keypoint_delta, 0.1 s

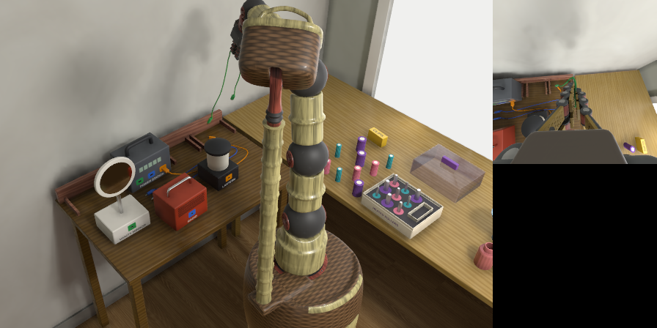R -16 987 1768, -19 82 53, 80 -18 57, 1. Base. Camera 2221, 1 65 76, 100 -2 0

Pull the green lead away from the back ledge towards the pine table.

R500498499505499504498500499 B500500500
